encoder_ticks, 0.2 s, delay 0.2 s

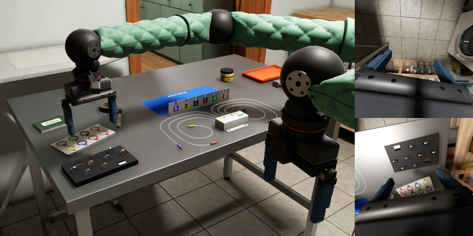R joints 95 42 -92 65 93 -92 100, 982 -406 116, 0 1 -100, 97 24 1, 110. L joints 94 38 -83 106 -85 98 -111, 745 95 167, 0 0 -100, 0 100 0, 110. Torso joints 524. Camera 1123 461 546, -37 -82 -44, -91 41 0
3128,2521,1002,2792,3102,1002,3184,110,3118,2476,1103,3253,1082,3163,783,110,524

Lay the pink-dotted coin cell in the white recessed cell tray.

3132,2515,995,2783,3107,1001,3195,110,3118,2476,1103,3252,1083,3163,783,110,523
